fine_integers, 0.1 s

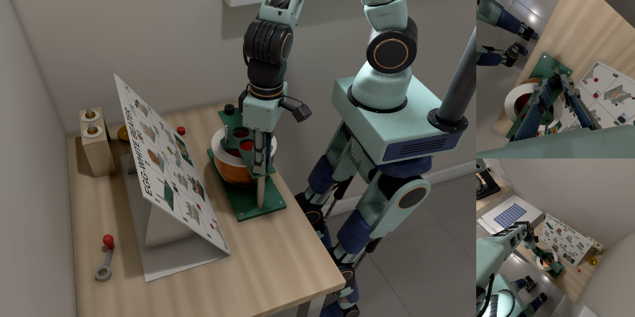R 377 137 170, 0 0 -100, 58 81 0, 24. Base. Camera 574 720 758, -17 -70 -69, -97 24 0
37705,13711,16971,-9650,-29875,-2,2403,0,0,0

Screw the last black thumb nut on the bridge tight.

37600,13724,17001,-16447,-26743,-17,14,0,-1,0
